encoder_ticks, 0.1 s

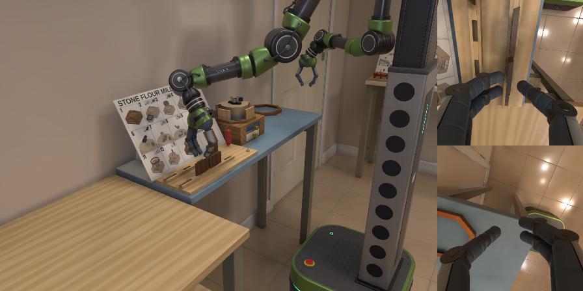R joints 29 -8 102 32 -70 124, 435 -356 962, 0 0 -100, -93 -38 0, 26, tips 0 -22 146, 12 20 147, -12 21 147. L joints 44 23 56 -28 -108 -46, 377 578 919, 0 0 -100, -100 0 0, 19, tips 0 18 145, 12 -17 147, -12 -17 147. Torso joints 834. Base. Camera -341 1395 1387, 57 -73 -38, -79 -61 -3
2382,1959,3208,2417,1255,3454,26,0,-22,146,12,20,147,-12,21,147,2551,2311,2684,1727,822,1523,19,0,18,145,12,-17,147,-12,-17,147,834,0,0,2048

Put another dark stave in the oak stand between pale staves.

2382,1959,3208,2417,1255,3454,26,0,-23,145,12,21,147,-12,22,147,2554,2342,2584,1734,885,1554,16,0,16,145,12,-15,147,-12,-15,147,834,0,0,2048
